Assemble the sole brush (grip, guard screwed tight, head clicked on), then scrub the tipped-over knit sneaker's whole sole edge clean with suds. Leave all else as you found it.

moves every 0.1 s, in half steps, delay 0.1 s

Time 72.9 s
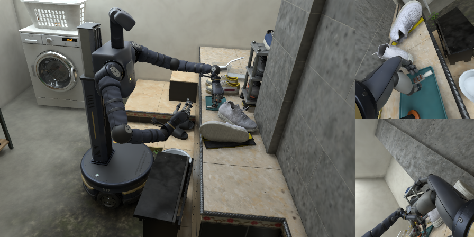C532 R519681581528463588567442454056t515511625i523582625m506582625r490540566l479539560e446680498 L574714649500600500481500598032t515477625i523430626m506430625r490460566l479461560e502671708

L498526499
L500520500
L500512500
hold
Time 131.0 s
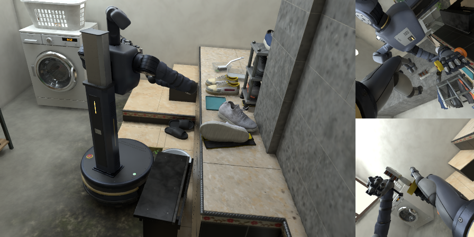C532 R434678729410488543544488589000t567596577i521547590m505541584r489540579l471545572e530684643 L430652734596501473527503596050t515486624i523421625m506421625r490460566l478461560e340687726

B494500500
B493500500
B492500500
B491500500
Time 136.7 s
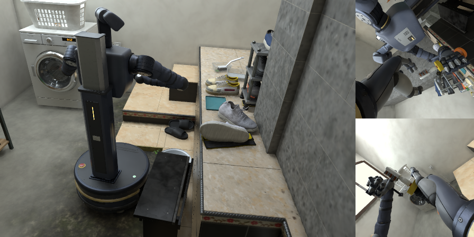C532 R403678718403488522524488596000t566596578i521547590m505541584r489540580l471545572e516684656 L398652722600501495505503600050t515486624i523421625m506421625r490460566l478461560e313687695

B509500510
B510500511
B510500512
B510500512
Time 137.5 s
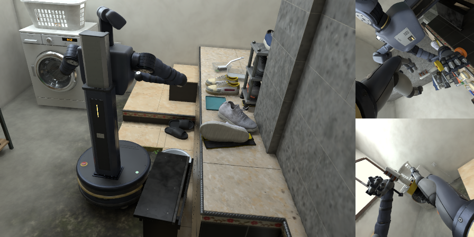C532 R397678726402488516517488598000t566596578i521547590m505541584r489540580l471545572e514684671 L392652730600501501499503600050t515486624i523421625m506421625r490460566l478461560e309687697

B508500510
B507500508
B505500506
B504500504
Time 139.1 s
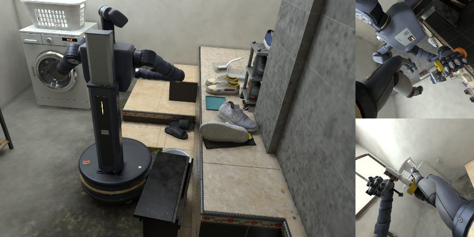C532 R389678735401488508509488599000t566596578i521547590m505541584r489540580l471545572e511684690 L384652738600501509491503600050t515486624i523421625m506421625r490460566l478461560e304687699

B510500512
B510500512
B509500511
B509500510
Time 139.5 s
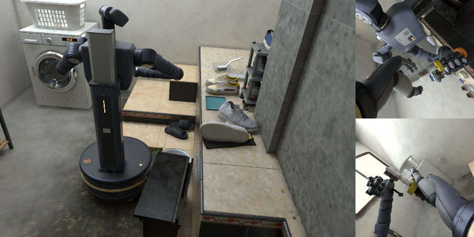C532 R386678739401488504506488599000t566596578i521547590m505541584r489540580l471545572e508684698 L380652742599501513487503599050t515486624i523421625m506421625r490460566l478461560e301687699

B508500509
B507500508
B505500507
B504500505
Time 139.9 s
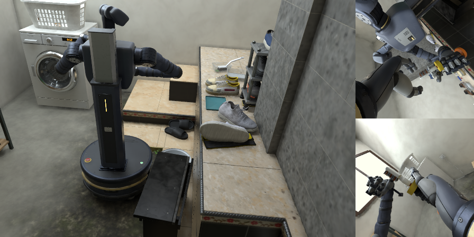C532 R383678742401488502503488599000t566596578i521547590m505541584r489540580l471545572e506684704 L377652745599501516484503599050t515486624i523421625m506421625r490460566l478461560e300687700

B503500503
hold
B501500501
B502500502
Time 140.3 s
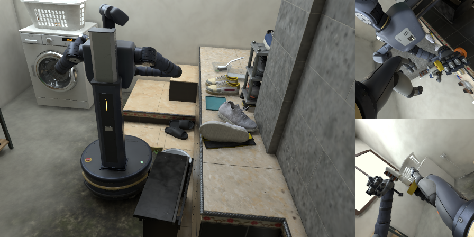C532 R381678743401488501502488599000t566596578i521547590m505541584r489540580l471546572e506684707 L376652746599501517483503599050t515486624i523421625m506421625r490460566l478461560e299687700

B504500504
B505500506
B506500508
B508500510
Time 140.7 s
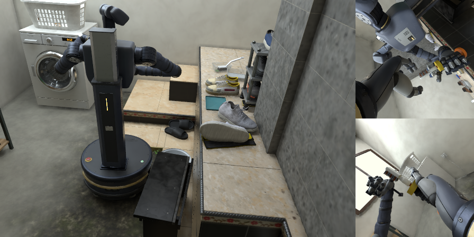C532 R380678744401488499501488599000t566596578i521547590m505541584r489540580l471546572e505684709 L375652747598501518482503598050t515486624i523421625m506421625r490460566l478461560e298687701

B509500511
B509500511
B510500511
B510500512
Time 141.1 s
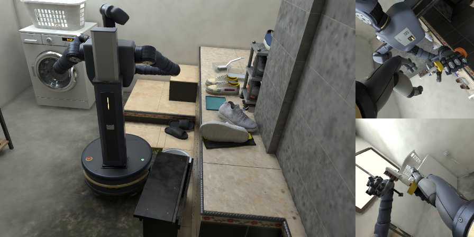C532 R377678747401488496498488599000t566596578i521547590m505541584r489540580l471545572e502684716 L371652750598501521479503598050t515486624i523421625m506421625r490460566l478461560e296687701

B510500512
B510500512
B510500511
B509500510
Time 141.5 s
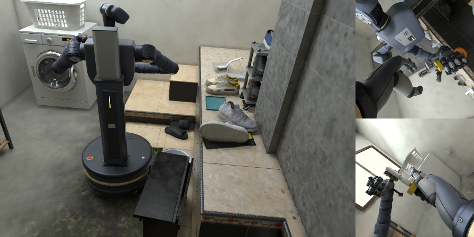C532 R373678750401488493494488599000t566596578i521547590m505541584r489540580l471545572e499684724 L367652753597501524476503597050t515486624i523421625m506421625r490460566l478461560e294687701

B508500509
B506500508
B505500506
B504500504
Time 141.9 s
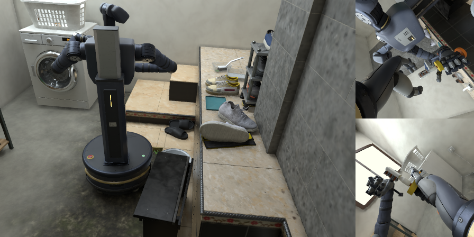C532 R369678753401488490491488599000t566596578i521547590m505541584r489540580l471546572e497684730 L364652755596501527473503596050t515486624i523421625m506421625r490460566l478461560e292687702

hold
B501500501
B502500502
B504500505
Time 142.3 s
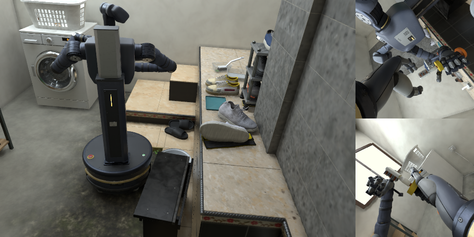C532 R368678754401488489491488599000t566596578i521547590m505541584r489540580l471545572e496684732 L363652756596501528472503596050t515486624i523421625m506421625r490460566l478461560e291687702

B506500508
B508500510
B509500511
B509500511
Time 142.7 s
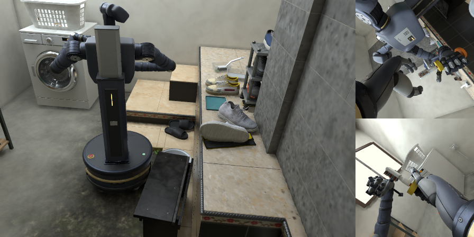C532 R366678755402488487489488599000t566596578i521547590m505541584r489540580l471545572e494684737 L360652758595501530470503595050t515486624i523421625m506421625r490460566l478461560e290687702

B509500510
B508500508
B505500506
B503500504
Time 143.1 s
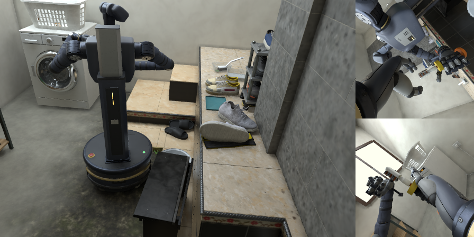C532 R362678758402488484486488598000t566596578i521547590m505541584r489540580l471546572e491684743 L356652760595501533467503594050t515486624i523421625m506421625r490460566l478461560e288687702

hold
hold
hold
R500504500 L500504500
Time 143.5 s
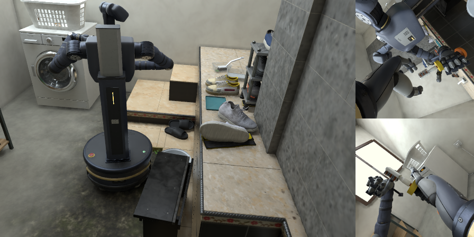C532 R361678758402488483485488598000t566596578i521547590m505541584r489540580l471545572e490684744 L355652761594501533467503594050t515486624i523421625m506421625r490460566l478461560e287687702

R500514500e500514500 L500514500e500514500
R500528500e500530500 L500528500e500530500
R500542500e500542500 L500542500e500542500
R500552500e500548497 L500552500e500548497
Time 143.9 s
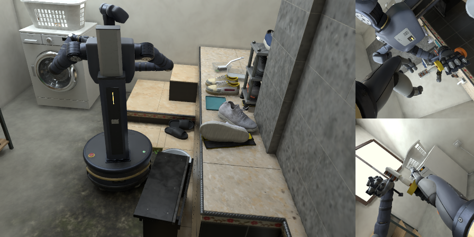C532 R361682758402488483485488598000t566596578i521547590m505541584r489540580l471545572e490687744 L355656760594501533467503594050t515486624i523421625m506421625r490460566l478461560e287690702

R500550500e500546497 L500550500e500548497
R500544500e500542500 L500544500e502544499
R502540499e500540500 L502540499e500540500
R499540498e500540500 L499540498e499540498
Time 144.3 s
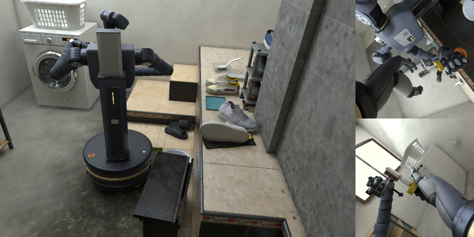C532 R361692758402488484485488598000t566596578i521547590m505541584r489540580l471545572e490697744 L355667761594501533467503594050t515486624i523421625m506421625r490460566l478461560e287700702

R499538498e498540501 L499538498e499540498
R500538500e498540501 L500540500e500540500
R500536500e501538502 L500538500e498540501
R500528500e501532507 L500528500e498536504
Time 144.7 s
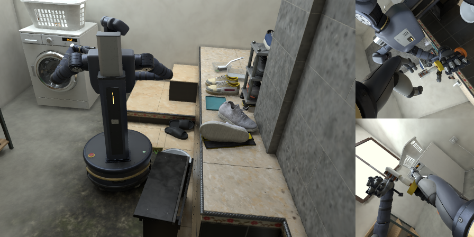C532 R361701758402488484485488598000t566596578i521547590m505541584r489540580l471545572e490706744 L355676760594501533467503594050t515486624i523421625m506421625r490460566l478461560e287709702

R500514500 L500514500e498520504
hold
hold
hold
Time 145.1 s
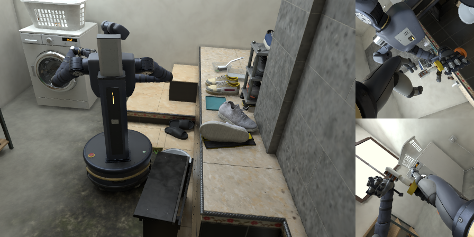C532 R361705758402488483485488598000t566596578i521547590m505541584r489540580l471545572e490711744 L355679761594501533467503594050t515486624i523421625m506421625r490460566l478461560e287714702

hold
L500500500
hold
hold
L493502498496498505500
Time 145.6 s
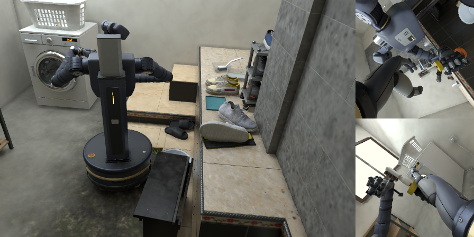C532 R361705758402488484485488598000t566596578i521547590m505541584r489540580l471545572e490711744 L355679761594501533467503594050t515486624i523421625m506421625r490460566l478461560e287713702

L486506495489498511500
R500496497506496498500 L474512495477494523500
R502494496511490494500 L464518495469490534500
R505492496522482486500 L457520493465484540500
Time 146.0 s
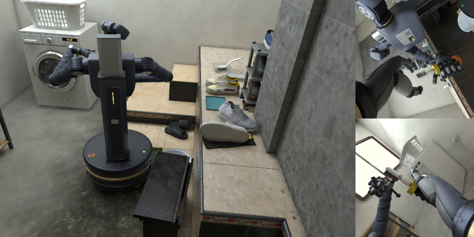C532 R361705758402490481483485597000t566596578i521547590m505541584r489540580l471545572e490710744 L351682760592517535463510592050t515486624i523421625m506421625r490460566l478461560e284711701

R509492493533474477500 L457520493461480541500
R522498496540468467500m500500496r500500497 L459518496459478539500
R537510502545466457500i500499496m500500497 L465516497461474538500e467450483
R557524514545470447500m500500496e552466480 L472514499463470537500
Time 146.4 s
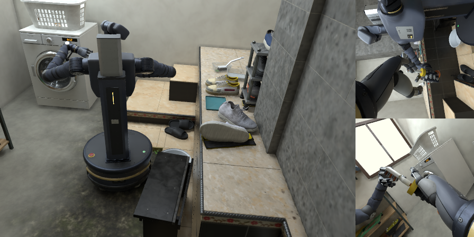C532 R365705756409516462459468585000t566596578i521547590m505541585r489541580l471546572e496701747 L341688759576554537445522580050t515486624i523421625m506421625r490460566l478461560e276701697

R576538527542480440500i500498495e554470471 L477512500464468535500
R597542541538490438500e556448474 L481510502466466531500
R611542548535498437500e557430476 L480508503468462530500
R618534555530506441500i500498494m500499492r500499494l500499498e555428470 L480506503468458527500
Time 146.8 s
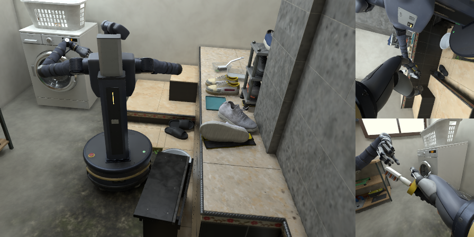C532 R384715763432564464434468568000t566596578i521547590m505541585r489541580l471546572e507692742 L335692759549580534421524557050t515486624i523421625m506421625r490460566l478461560e270692694

R623524554526512445500e549442462 L484502502470456526500
R627516553521520448500e548450455 L486500505470454523500
R629510552519524452500i500498494e545462450 L486498505473452521500
R628500548520528457500e541472445 L484496505476450518500
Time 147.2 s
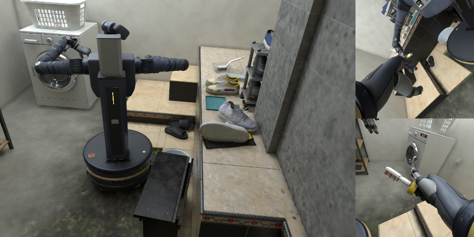C532 R412721776461591485432483572000t566596578i521546590m505541584r489540579l471545571e519679734 L331693760522594526404517522050t515486624i523421625m506421625r490460566l478461560e268685692

R630492544519532460500e537474443 L485494504478450517500
R633486538519534462500e536474439 L486492505480448513500
R634480533519536465500e532470440 L486490508481444512500
R632474527518538468500 L486490508485444509500
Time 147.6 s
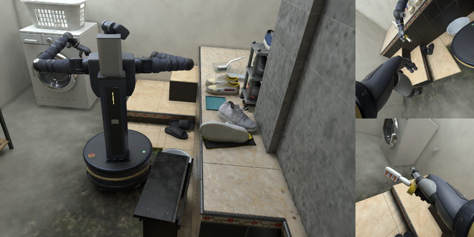C532 R442720787488599505448489585000t566596578i521546590m505541584r489540579l471545571e528673721 L326692761503599514402505481050t515486624i523421625m506421625r490460566l478461560e266680691

R633468521519540472500 L488486507486444505500
R635462514520542474500 L486486508490442503500
R633458508520544477500 L487484510491442502500
R631456500521544478500 L487482510494442499500
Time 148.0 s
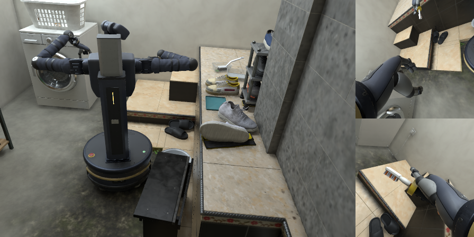C532 R473712792512597520474484595000t566596578i521546590m505541584r489540579l471545571e533668706 L323689762495600503419498441050t515486624i523421625m506421625r490460566l478461560e265676690

R631454492521544478500i500498494 L487480513498442497500
R630450485522544480500 L487480513499444496500
R628448479524544482500 L489480511501446494500
R628450472523544484500e499488437 L495484509504458495500
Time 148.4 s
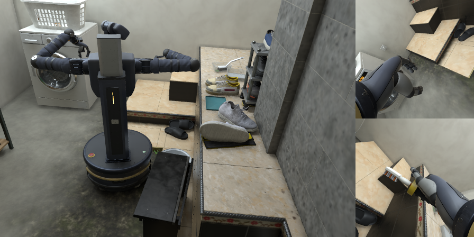C532 R503702790534590528503469595000t566596578i521546590m505541584r489540579l471545571e536663691 L320685765497600499451498413050t515486624i523421625m506421625r490460566l478461560e265673690

R625450466523544484500e497494441 L499488506502472496500
R626450460523544484500e496496442 L502494503500486497500
R625452456522542486500 L501498502
R626456453521542484500i500498495
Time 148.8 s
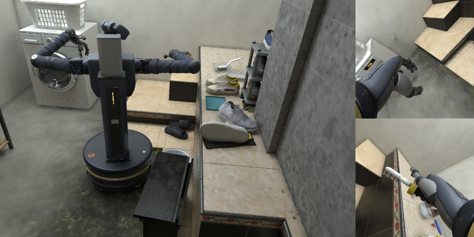C532 R532690783553580529529451582000t566596578i521546590m505541584r489540579l471545571e536661677 L320682766500600500468500405050t515486624i523421625m506421625r490460566l478461560e265672690

R627460452518540484500m500500496r500500497
R630468455513538485500
R632472458509538485500i500499496
R635482466503534488500
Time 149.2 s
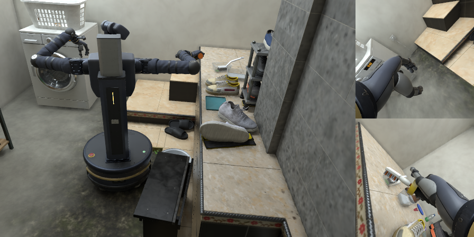C532 R561682772569570520544438565000t566596578i521546590m505541585r489540580l471545571e534659668 L320682766500600500467500405050t515486624i523421625m506421625r490460566l478461560e265672690

R638490476496530488500i500498495e504506515
R641500487490526490500
R643508495484524492500i500498494m500499492r500499494
R642516504479520496500
